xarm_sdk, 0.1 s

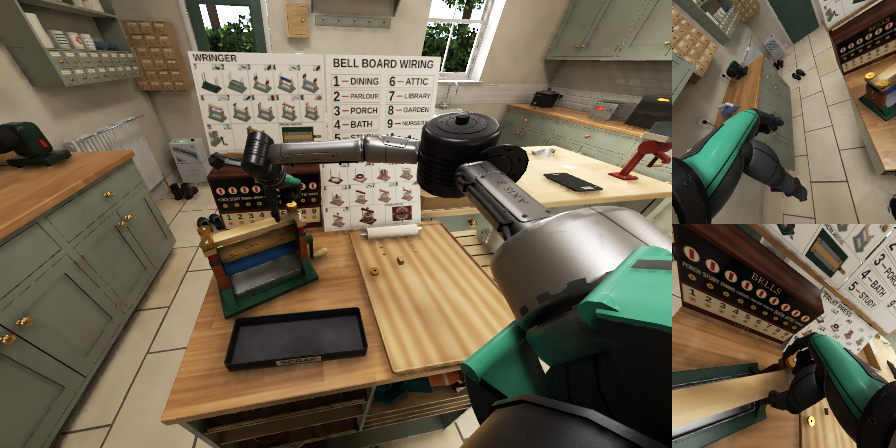R 617 -171 234, 1 0 -100, 80 -60 1, 36, tips 15 14 124, 17 88 125, 6 44 74, -10 40 66, -21 39 59. L 422 338 504, 0 0 -100, -100 0 0, 96, tips 15 12 123, 21 -106 124, 4 -106 125, -13 -107 122, -28 -104 102. Base. Head -29 35. Camera 93 -43 574, 70 -40 -59, -49 -87 2
right.set_servo_cartesian([616.5, -171.0, 233.8, 179.5, -0.2, 53.2])
right.set_gripper_position(323)
right.move_thumb(15.2, 14.2, 123.9)
right.move_index(17.5, 87.5, 125.2)
right.move_middle(5.8, 43.7, 73.9)
right.move_ring(-9.7, 40.5, 66.3)
right.move_little(-21.4, 39.3, 59.4)
left.set_servo_cartesian([422.5, 338.3, 504.1, 179.7, 0.0, -90.0])
left.set_gripper_position(850)
left.move_thumb(15.0, 12.0, 123.1)
left.move_index(21.1, -105.6, 124.2)
left.move_middle(4.0, -106.2, 125.3)
left.move_ring(-12.5, -106.9, 121.5)
left.move_little(-28.1, -104.4, 102.2)
base.move(0.0, 0.0, 0.0)
head.move(-29.3, 34.9)

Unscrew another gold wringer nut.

right.set_servo_cartesian([595.6, -181.4, 234.6, 179.5, -0.1, 52.9])
right.set_gripper_position(262)
right.move_thumb(15.2, 14.3, 123.9)
right.move_index(16.4, 73.1, 125.2)
right.move_middle(5.8, 43.5, 73.5)
right.move_ring(-9.8, 40.4, 65.5)
right.move_little(-21.3, 39.3, 59.5)
left.set_servo_cartesian([419.4, 337.7, 505.3, 179.9, 0.0, -90.0])
base.move(-0.1, 0.4, 0.0)
